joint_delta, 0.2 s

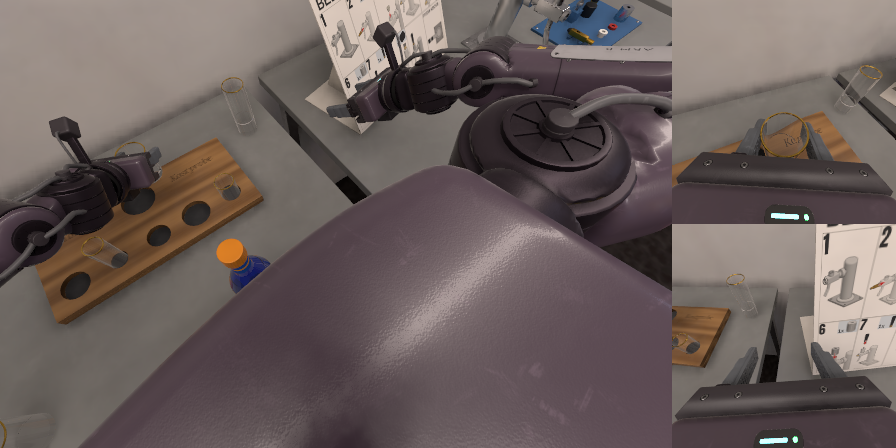R joints 83 126 -110 134 -15 -13 -98, 399 -444 157, 79 -2 -62, -3 -100 0, 76. L joints 78 24 -99 90 -19 -28 -85, 624 -90 133, 65 -52 -56, -63 -78 0, 53. Torso joints 782. Base. Head -50 64. Camera 95 -50 612, 28 -33 -90, -76 -65 0

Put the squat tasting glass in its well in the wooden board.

L510568505517496534491494 B500500500
